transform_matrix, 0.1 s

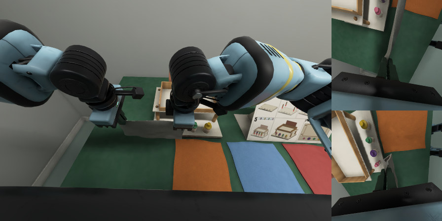R 386 -39 1065, 23 -1 -97, -97 3 -23, 5. L 390 158 1064, 22 0 -98, -97 4 -22, 4. Base. Camera 161 2 1371, 67 1 -74, 2 -100 0
right matrix: -0.031 -0.974 0.226 0.386 -1.000 0.030 -0.008 -0.039 0.001 -0.226 -0.974 1.065; gripper: 0.005
left matrix: -0.037 -0.975 0.221 0.390 -0.999 0.037 -0.005 0.158 -0.004 -0.221 -0.975 1.064; gripper: 0.004
base: 0.000 0.000 0.000

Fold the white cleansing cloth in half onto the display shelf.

right matrix: -0.022 -0.958 0.285 0.408 -1.000 0.020 -0.013 -0.063 0.007 -0.285 -0.958 1.084; gripper: 0.004
left matrix: -0.028 -0.960 0.280 0.411 -1.000 0.029 -0.001 0.134 -0.007 -0.280 -0.960 1.083; gripper: 0.003
